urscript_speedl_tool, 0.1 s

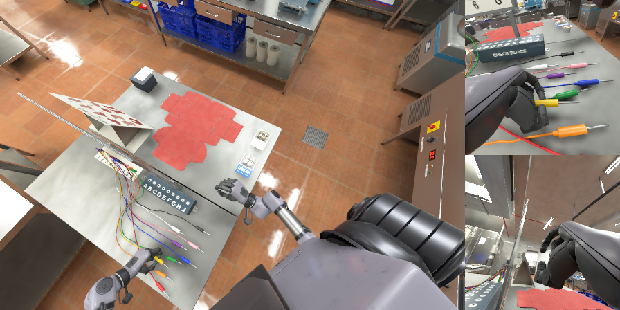R -69 686 107, -93 28 24, -16 -89 42, 8, tips 15 30 108, 22 63 109, 5 43 74, -11 40 66, -27 38 60. L -342 848 -189, 40 90 -14, -21 -6 -98, 0, tips 14 -34 108, 22 -55 109, 5 -43 67, -11 -40 59, -27 -37 54. Base. Head -34 69. Camera 861, 0 93 36, 100 0 0

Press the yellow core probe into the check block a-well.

speedl(in_tool([0.000, 0.000, 0.000, 0.00, 0.00, 0.00]), a=5) # right
rq_move(233) # right
set_thumb([0.000, 0.000, 0.000]) # right
set_index([0.000, 0.000, 0.000]) # right
set_middle([0.000, 0.000, 0.000]) # right
set_ring([0.000, 0.000, 0.000]) # right
set_little([0.000, 0.000, 0.000]) # right
speedl(in_tool([-0.004, -0.096, -0.163, 0.06, -0.11, 0.02]), a=5) # left
rq_move(255) # left
set_thumb([0.000, 0.000, 0.000]) # left
set_index([0.000, 0.000, 0.000]) # left
set_middle([0.000, 0.000, 0.000]) # left
set_ring([0.000, 0.000, 0.000]) # left
set_little([0.000, 0.000, 0.000]) # left
set_base([0.000, 0.000, 0.00])
set_head([0.00, 0.00])
